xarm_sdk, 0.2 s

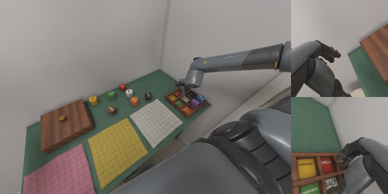R 435 -466 902, -4 -14 -99, 83 -56 5, 63, tips 17 6 124, 27 86 125, 6 87 125, -13 40 67. L 420 438 1059, 0 -1 -100, -96 -26 0, 96, tips 17 13 122, 29 -106 123, 6 -107 125, -18 -107 121. Base. Head -26 49. Camera 121 -34 1378, 59 -29 -75, -44 -90 0
right.set_servo_cartesian([434.6, -465.7, 901.6, 177.3, 7.6, 55.5])
right.set_gripper_position(562)
right.move_thumb(16.6, 6.5, 123.8)
right.move_index(27.1, 86.2, 124.7)
right.move_middle(5.6, 86.7, 125.1)
right.move_ring(-13.1, 40.4, 66.7)
left.set_servo_cartesian([419.7, 437.7, 1059.1, 179.8, -0.3, -74.8])
left.set_gripper_position(850)
left.move_thumb(16.8, 12.6, 122.0)
left.move_index(29.1, -106.0, 123.5)
left.move_middle(5.6, -106.9, 124.6)
left.move_ring(-18.0, -107.0, 121.0)
base.move(0.0, 0.0, 0.0)
head.move(-25.8, 48.7)

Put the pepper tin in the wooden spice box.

right.set_servo_cartesian([452.3, -436.4, 901.5, 177.3, 7.6, 57.5])
right.set_gripper_position(565)
right.move_thumb(16.7, 6.6, 123.9)
right.move_index(27.6, 87.0, 124.7)
right.move_middle(5.6, 87.6, 125.1)
right.move_ring(-13.1, 40.4, 66.8)
